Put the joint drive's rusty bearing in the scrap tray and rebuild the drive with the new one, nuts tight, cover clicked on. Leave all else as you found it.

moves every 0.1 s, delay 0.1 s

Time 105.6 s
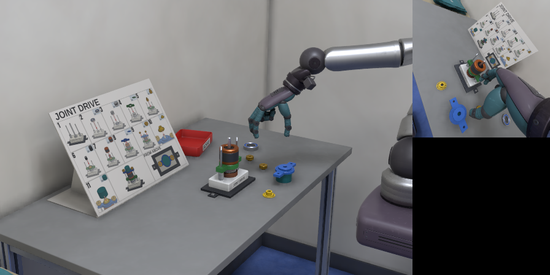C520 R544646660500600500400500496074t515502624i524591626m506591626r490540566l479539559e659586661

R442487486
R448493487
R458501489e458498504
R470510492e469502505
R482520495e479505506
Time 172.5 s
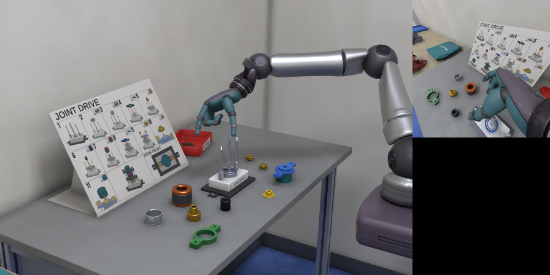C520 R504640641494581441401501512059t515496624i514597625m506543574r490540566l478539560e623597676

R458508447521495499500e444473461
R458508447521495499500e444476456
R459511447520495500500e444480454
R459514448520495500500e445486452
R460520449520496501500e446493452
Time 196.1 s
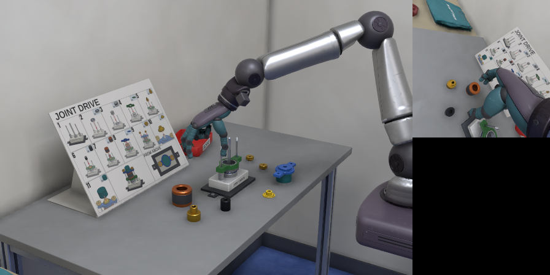C520 R498647616501600500400501495073t515503624i524591626m506591626r490540566l478539560e610570643

R483541459e460507482
R488543470e465508485
R492542479e471508487
R496537488e478508490
R499530494e483506493
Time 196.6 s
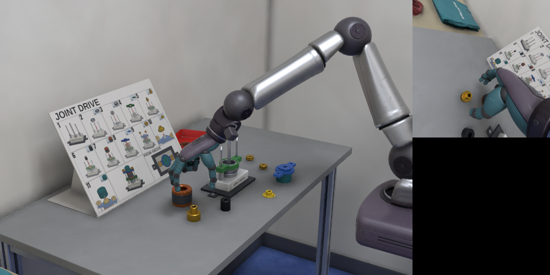C520 R492663602501600500400501495073t515503624i524591626m506591626r490540566l478539560e594572636

R501522498e489504495
R501514499e492503497
R501507500e496502498
Re498501499
hold
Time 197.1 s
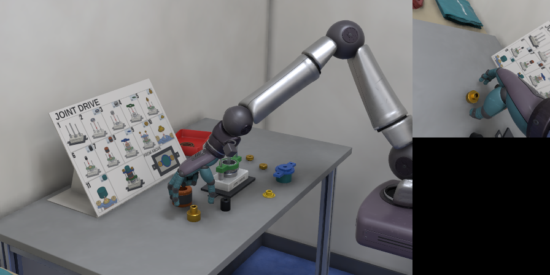C520 R491671601500600500400500495073t515503624i524591626m506591626r490540566l478539560e589574634

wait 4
R501499501500501500500
hold
hold
hold
R501506501t500506500i500495500m500494500
R501513501t500512500i500489500m500488500
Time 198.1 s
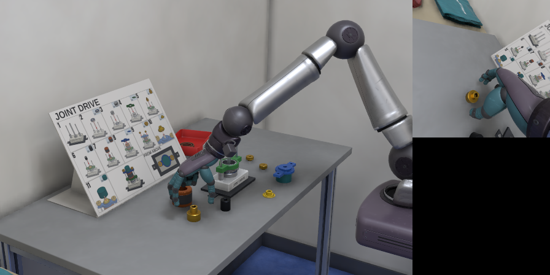C520 R491672601501600500400501496073t515503624i524591626m506591626r490540566l478539560e589574633

R501514501i500489500m500488500
R501510501t500511500i500489500m500488500
R502504501t500510500i500488500m500487500
Rt500509500i500488500m500487500
Rt500510500i500487500m500487500
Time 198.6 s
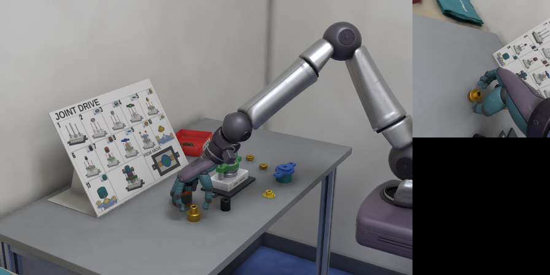C520 R491676601501600500400501496042t515518625i524575626m506574626r490540566l478539560e587575633

R501499500t500510500i500487500m500488500
Rt500511500i500494500m500494500
Ri500496499m500498499
Rt500502499i499498499m500498498r500500499l501500499
Rt501505497i499496498m500495497r500500497l501500497
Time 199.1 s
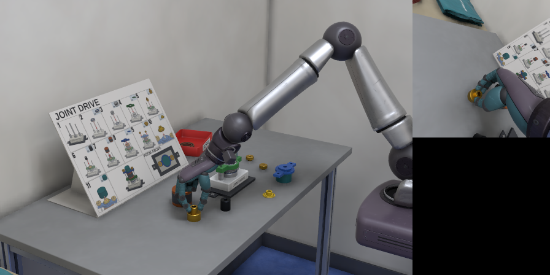C520 R491676601501600500400501496014t515531625i524560626m506560626r490540566l478539560e587575633

Rt501506497
Rt501509497i499494498m500493498r500500497l501500497
R501493500i499495499m500494499r500500497l501501497
R502486500
R502473501r500500497l500500498
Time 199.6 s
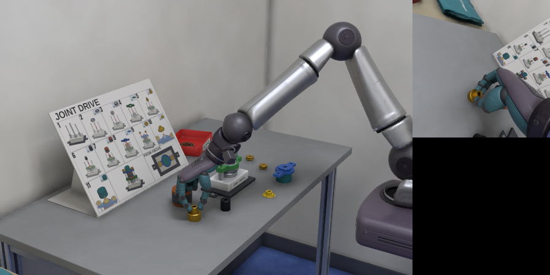C520 R491675601501600500400501496012t515531624i524558625m506558625r490540561l479539555e587575633

R503460504t500510498r500501497l500500498e518494511
R505446509i499495499l500500498e526492514
R508437516r500501497l500501498
R513436526t501510497m499494497
R517440535
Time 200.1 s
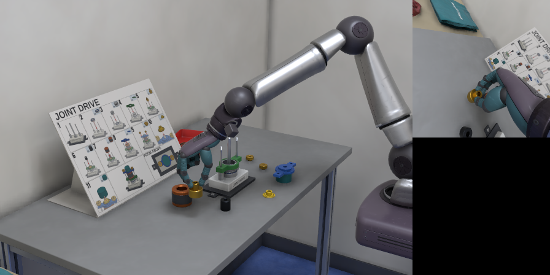C520 R492657605500600500400500496012t515531624i524558626m506558626r490541557l479540552e595572636

R522449545r500501499l500501499
R525457552e542497520
R528466558
R530474562
R530480563
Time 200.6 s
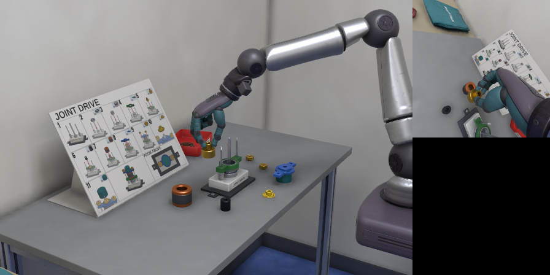C520 R502638624500600500400500496012t515531624i524558626m506557625r490542556l478541551e613569642

R530485561e536508523
R527489556e531510522
R524494550e526511520
R520500540e519510516
R516505530
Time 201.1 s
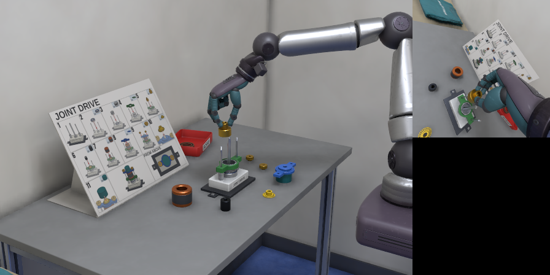C520 R513634647500600500400500496012t515531624i524558626m506557625r490542556l478541551e627571651

R510508519
R506509510
Ri499494498m500496498r499501499
hold
hold
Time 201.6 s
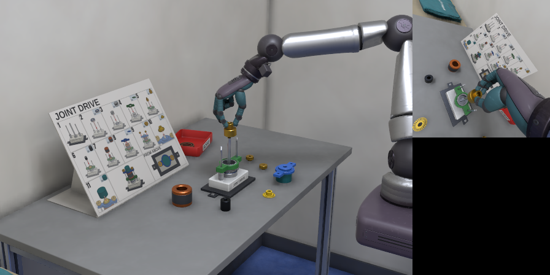C520 R516637654500600500400500496012t515531624i524558626m506557625r490543556l478541551e631574654

hold
R500501499
R499503499
R500507499
R500512500
R501519500
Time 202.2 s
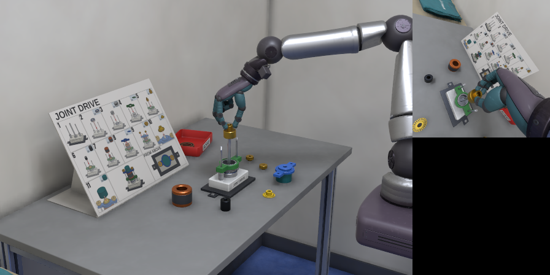C520 R516638654501600500400501496011t515532624i524558626m506557625r489543556l478541551e631574654

R501526500
R501534500
R501538499
R502539499
R502535499
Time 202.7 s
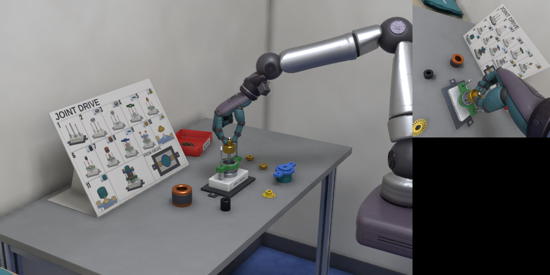C520 R516651654501600500400501496011t515531624i524558626m506557625r489543556l478541551e629576656

R502529500e493507507
R501523499e494506506
R501516500
R501510500
hold
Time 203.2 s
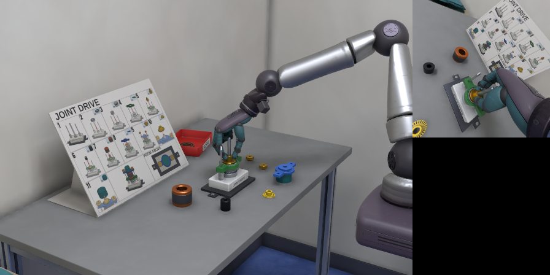C520 R516662654501600500400501496011t515531624i524558626m506557625r489543556l478541551e626578659

R501501499
Rt500509498
hold
hold
hold
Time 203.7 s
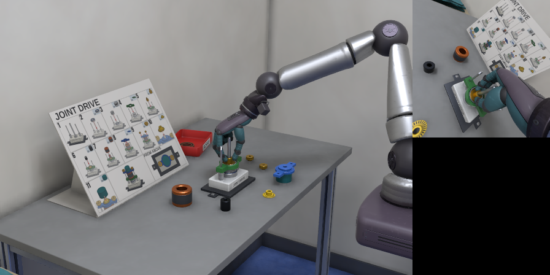C520 R516663654500600500400500496012t514531624i524558625m506557625r489543556l478541551e625578659

hold
R501500499
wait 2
Rt501507498i499496498m500497499
R501499499t500502500i500499500m500499500
Rt500499500i500501500m500501500
R501498499t500497500i500503500m500503500
R501494499t500495500i500505500m500505500
R501487499t501484500i500520500m500520500r500498504l500500503
R501475500t501474500i500528500m500532499r500499504l500499503
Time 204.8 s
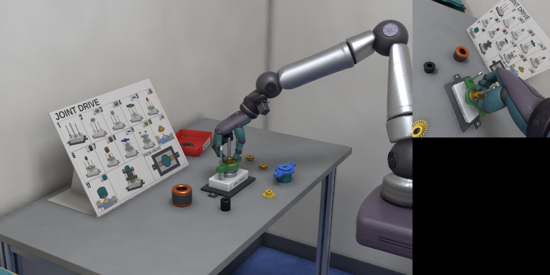C520 R516662653501600500400501496020t514527624i524562625m506562625r489543556l478541551e625578659

R501464500t501480500m500525500r500498507l501498506
R501456500m501512499l501499504
R500454499r500500504l500500503
R500460495500499500500r500500502l500500502e507495494
R500468489500498500500r500500502
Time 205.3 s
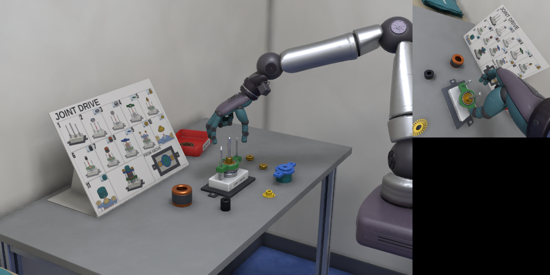C520 R516647653500600500400500496070t515504625i524589625m506589625r490541564l478540557e629575656

R499480475500495500500
R498492461500493500500r500500502l501500501
R497503447500490500500
R496512439500488500500
R496521437500488500500
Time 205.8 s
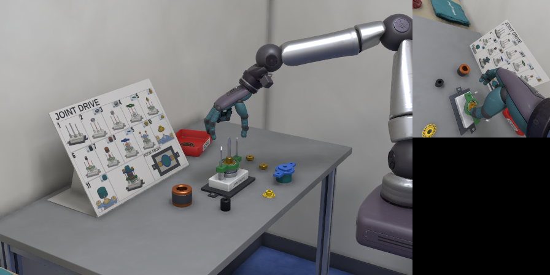C520 R515642640500600500401500488070t515504625i524589625m507589625r490540566l479540559e629573653

R496530440500489500500e476500498
R498540449499490500500e473503500
R499548459499492501500e471505501
R500550472499494501500e472505500
R500548481e474505499
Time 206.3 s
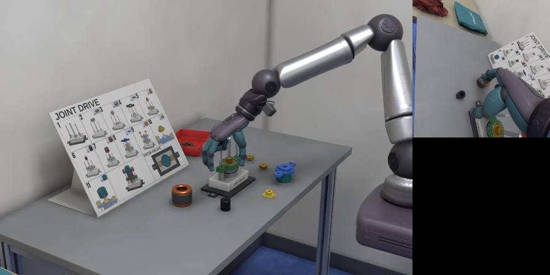C520 R512657619501600500404501473070t515504625i524589625m507589625r490541566l479540559e619573652

R501541489500498500500
R501533495
R501524498
R501515500
R501508500
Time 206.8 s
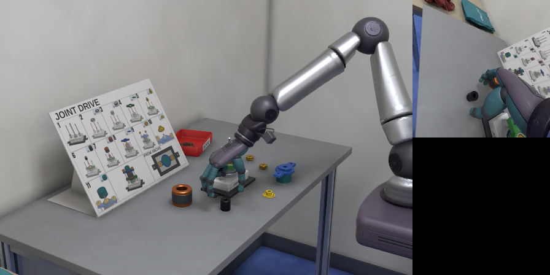C520 R512672615501600500404501471070t515504625i524589625m507589625r490541566l479540559e610575651

hold
hold
hold
hold
R502508500t500511500i500488500m500488501
R502515500
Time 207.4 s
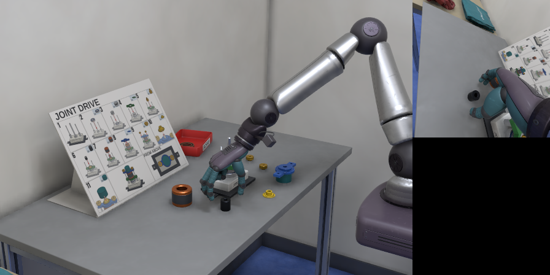C520 R512673615501600500404501471069t515504625i524588625m507589625r490541566l479540559e608575651

R502517499t500511500i500488500m500488500
R501512499t500510500i500488500m500487500
Rt500510500i500488500m500487500
Rt500510500i500488500m500488500
Rt500510500i500494500m500494500
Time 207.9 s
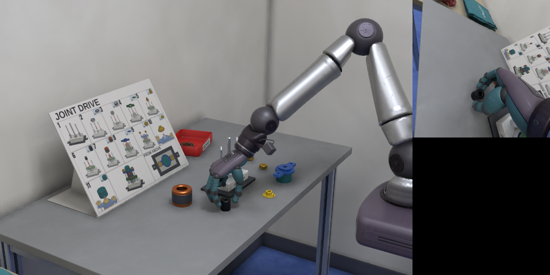C520 R512678614501600500404501471031t515522625i524567626m507567626r490541566l479540559e606575650

Rt500501499i500498499m500498499
Rt500503498i499499499m500497498r500500498l500500499
Rt501507498i499497499m499495498r500500497l500500497
Rt501509498i499496499
R501498500t500509498i500495499m500494498r500500497
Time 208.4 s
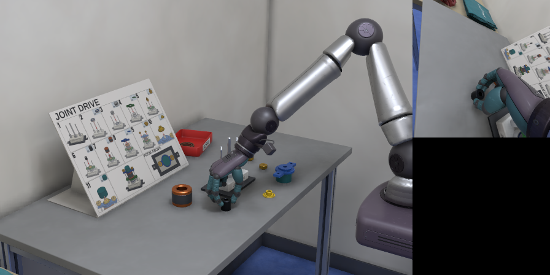C520 R512679615501600500404501471021t515527624i523563625m506563625r490540564l479540557e605575650

R501494500t500509498i500495499m500494498r500500497l501501498
R501487501l501501498
R501475501t500510498r500500497l501501498
R501462502m500494498l500500498
R502448505500501500500r500501497l500500498
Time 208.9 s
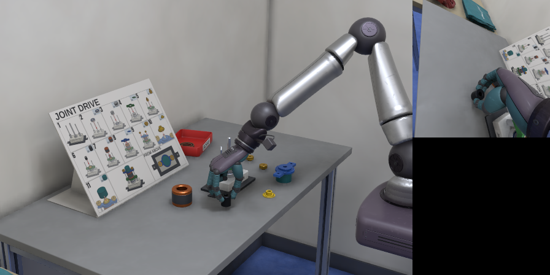C520 R512674615501600500404501471020t515527624i524561625m506563625r490540560l479541554e607575650

R502439510500502500500e532495504
R503435519500504500500i499495499r500501498l500501498
R503437528500505500500
R504445539500507500500t501510498r500501498
R505454548500509500500
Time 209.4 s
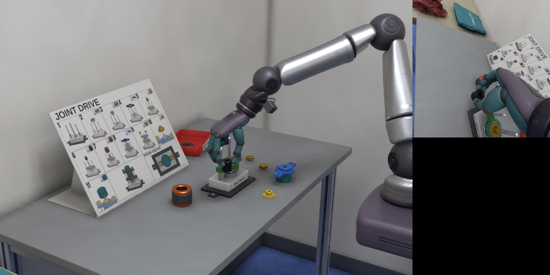C520 R513650622500600500403500475020t515527624i524561625m507563625r490541557l478541551e620572651

R506465555500511500500
R506473557500511500500
R506482554500510500500e514505508
R505489549500509500500
R504497540500508500500
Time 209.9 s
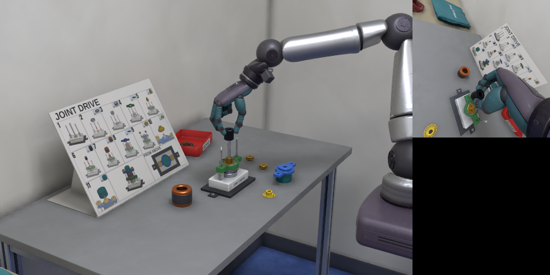C520 R515637643500600500401500489020t515527624i524561625m507563625r490542556l478542551e629572652

R504503530500506500500
R503507518500504500500
R502508509
hold
hold
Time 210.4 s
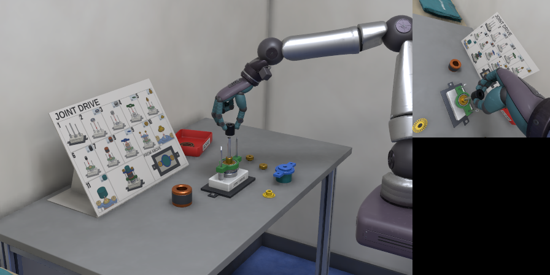C520 R516639654500600500400500496020t515527624i524561625m507563625r490542556l478542551e631574654

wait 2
R500501498
R500503498
R500508498
R500514499
R501523499
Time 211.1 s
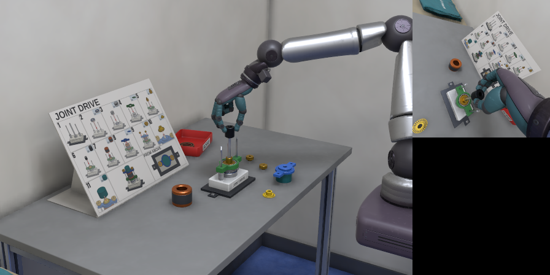C520 R516641653500600500400500496020t515527624i524561625m507563625r490542556l478542551e631574655

R501531500
R501533499
R501530499
R501522499
R502515499
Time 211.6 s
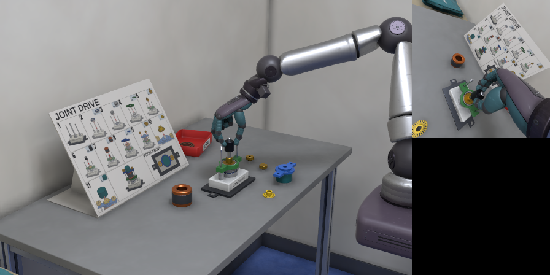C520 R516652653500600500400500496020t515527624i524561625m507563625r490542556l478542551e628576657

hold
R501503499
hold
hold
Rt502510498i499494498r500501499
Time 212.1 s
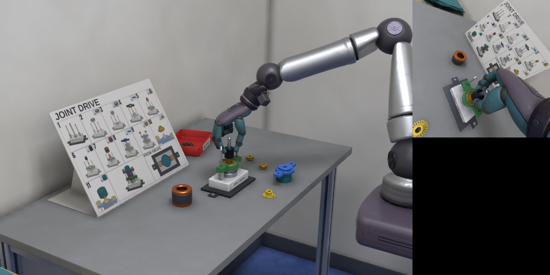C520 R516656653500600500400500496020t515527624i524561625m507563625r490542556l478542551e627576657

hold
Rt501505499i499497499m500497499
Rt500501500i500501500m500500501r500499500
R501498500t500498500i500503500m500502500
Rt500496500i500504500m500504500
R501496500t500490500i500512500m500512499r500499502l500499501
R501491500t500479499i500523500m500523499r500499504l501497503e503501502
R501482500t500471500i500532501m500531500r500499507l501498505
R501470500t501474499i500528500m500528500
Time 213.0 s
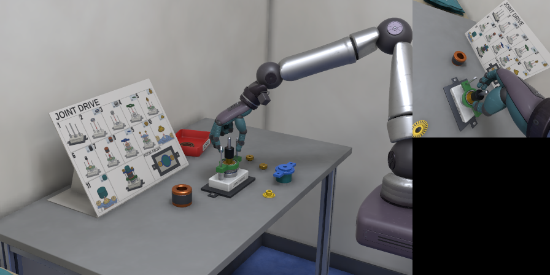C520 R516655653500600500400500496044t514516625i524574625m507576625r490541558l478540552e627576657

R500464498r500500504l500500502
R498463496i500507499l500500502
R490471489r500500502
R479481480r500500502l500500502
R466492469l500500502
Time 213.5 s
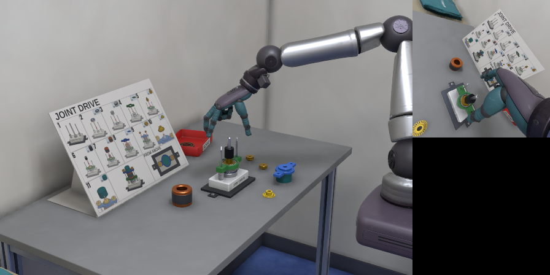C520 R515643652500600500400500497096t515490624i524603625m507603625r490541564l479539557e629574655

R457502461r500500501e454500492
R452510455e447504491
R450518454
R453527456
R458537461
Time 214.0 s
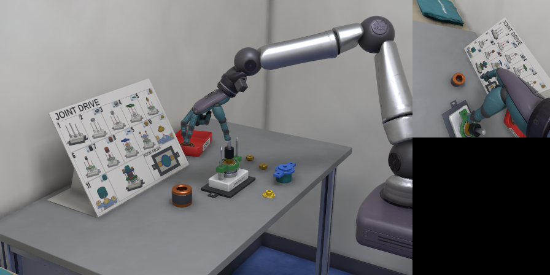C520 R498643637501600500400501496096t515490624i524602626m507604625r490541566l478539559e611575651

R467543468
R477547478
R486544486
R494539493e480512500
R498529496
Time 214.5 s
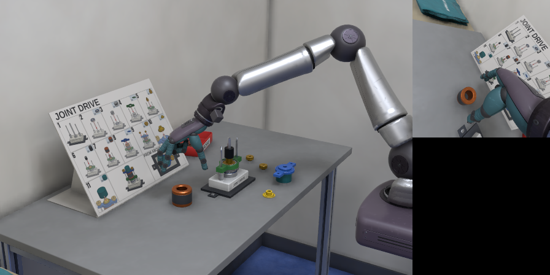C520 R484660625501600500400501496096t515490624i524602626m507604625r490541566l478539559e593580647

R500520499
R501512500
R501506500
hold
hold
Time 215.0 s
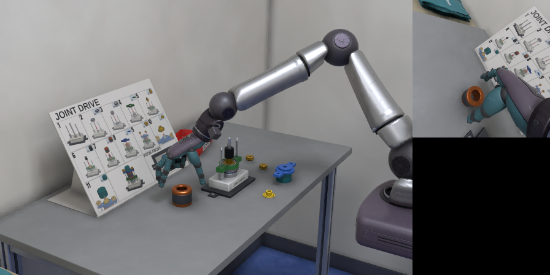C520 R483669624500600500400500496096t515490624i524602626m507604625r490541566l478539559e589582648

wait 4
R502498501
hold
hold
hold
R501510501t500508501i500496500m500494500
R502520502t500515501i500490500m500488500
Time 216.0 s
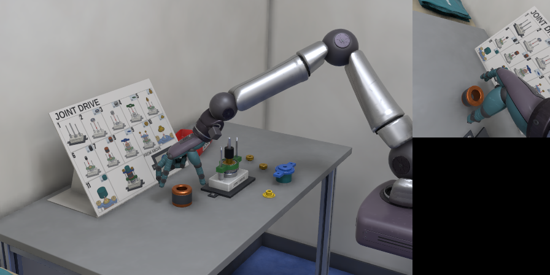C520 R483669624500600500400500496096t515490624i524602626m507604625r490541566l478539559e589582648

R502523501m500488500
R501516500t499511500m500488500
Rt499511500i500493499m500488500
Rt500513500i500490500m500488500
Rt500511500i500489500m500488500
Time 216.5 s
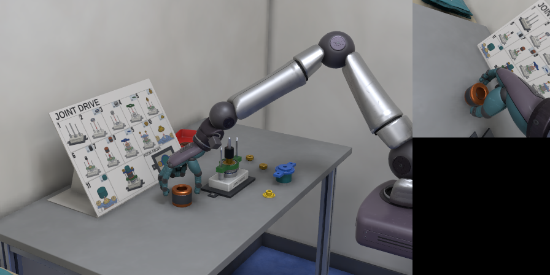C520 R483676625500600500400500496065t515508625i523591626m507586625r490541566l478539559e587584648

Rt500498500i500489500m500495500
Rt500501499i500501499m500498499
Rt501510498i500500499m499495498r500500498l501500498
R502500501t501521497i499497500m499493498r500500497
R501499501t501520497i499494500m500492498l501501497
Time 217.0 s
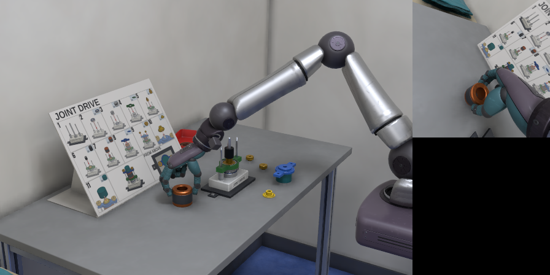C520 R483676625500600500400500496052t515514624i524581625m506580625r490541565l479539558e587584648

R501494501t501521497i499490500m500488498r500500497
R501488500i500490499m500487498r500500497l500500498
R501476500l500500498
R502463501m500487497r500500497l500500498
R505448504l500501498e520490504
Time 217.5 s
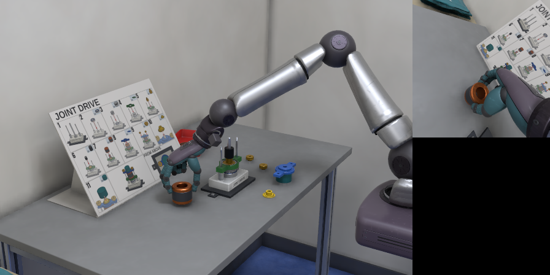C520 R483673625500600500400500496050t515515624i524580626m506579626r490540561l479540555e588583648

R509439507e525488505
R516435513t500521496m500488497r499501498l500501498
R522437518
R529443526
R536451531r500501498l500501499
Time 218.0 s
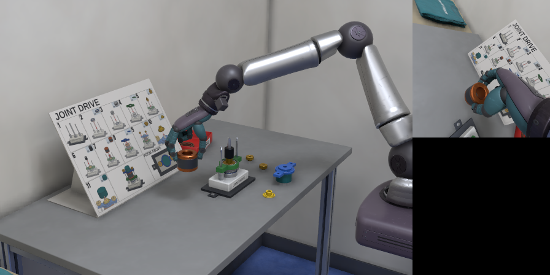C520 R488649629500600500400500497050t515515624i524580626m506579626r490541558l478541552e599577649

R542461537
R546470540e549493510
R546478540e548497511
R544485538
R539492534
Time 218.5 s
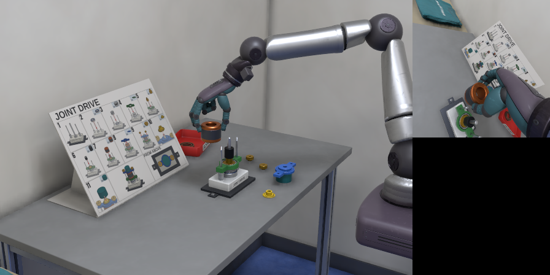C520 R505635644500600500400500496050t515515624i524580626m506579626r490542556l478542551e619573651

R534499528
R524509520
R515518512
R507523505
R503524502
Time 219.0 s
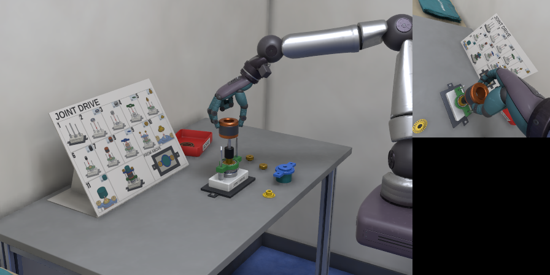C520 R516638653500600500400500496050t515515624i524580626m506579626r490542556l478542551e631573653

R502519500
R501513500
hold
hold
hold
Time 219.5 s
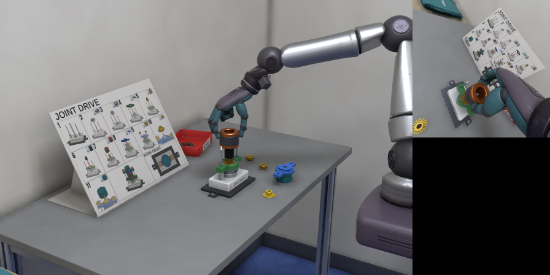C520 R516645654500600500400500496050t515515624i524580626m506579626r490542556l478542551e630574655

hold
R502500500
R502502500t502521497i498491499r500501500
R502506500
R501510500
R501516500
R501520500
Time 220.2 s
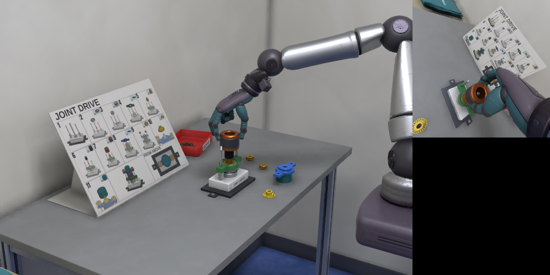C520 R516647654500600500400500496050t515515625i523580626m506579626r490543556l478542551e630575655

R501522499e494506507
R501519499
R501515499
R501509500
hold
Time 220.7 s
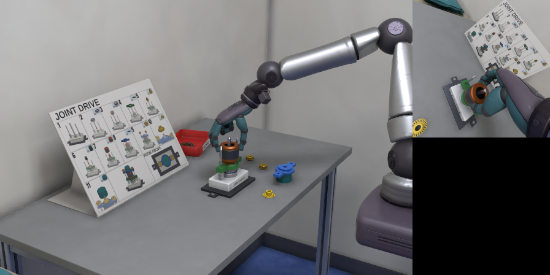C520 R516656654500600500400500496050t515515625i523580626m506579626r490543556l478542551e628577658

R501500500
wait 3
R501499499
hold
hold
R501500499t500511499i499496500m500494499
R501499499t501500500i501500500m500499500
Rt500498500i500502500m500502500
R501498499t500496500i500504500m500504500
R501494499t500490500i499510500m500510500r500499502l500499501
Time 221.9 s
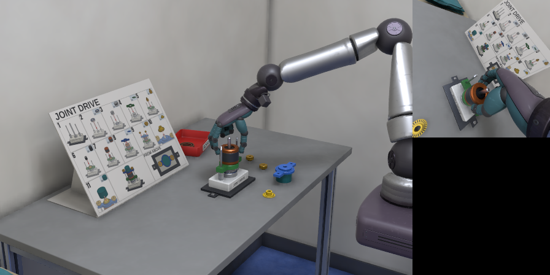C520 R516657654500600500400500496054t515513625i524582626m506581626r490543556l478542551e627577658

R501487499t500478499i500520500m500522499r500499504l500500503
R501475500t500479498i500519499m500521499l500499503
R501465500t500487498m500513499r500499506l501498506
R503461500i500503499r500499505
R507464501r500499505l500500503
